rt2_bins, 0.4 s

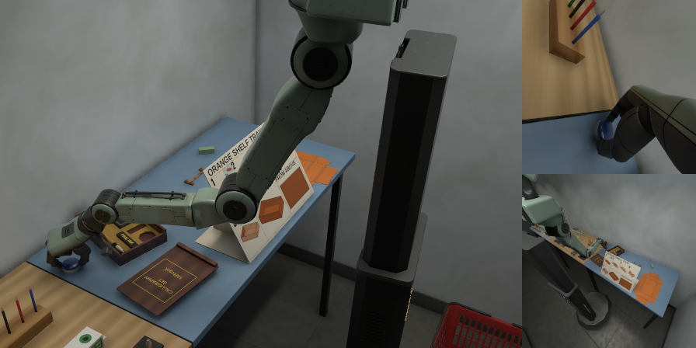R 718 117 25, 22 -28 -93, 84 55 3, 24, tips 20 26 148, 20 85 150, 8 53 79, -14 49 71. Base. Camera -181 1058 1093, 29 -79 -54, -94 -35 2

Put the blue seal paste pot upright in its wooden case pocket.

0 125 124 169 126 131 120 234 128 128 128 128 128 128 128 129 127 128 129 127 128 128 128
